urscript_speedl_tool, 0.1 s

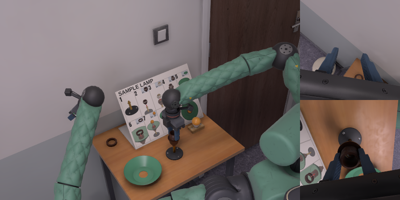R 30 1096 1148, 0 100 0, 55 0 -83, 37. L -394 935 1147, -56 71 43, 52 -10 85, 51. Camera 1220, -4 61 79, 100 7 0

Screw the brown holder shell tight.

speedl(in_tool([0.000, 0.000, 0.000, 0.00, 0.00, 0.00]), a=5) # right
rq_move(145) # right
speedl(in_tool([0.000, 0.001, 0.000, 0.00, 0.00, 0.00]), a=5) # left
rq_move(136) # left
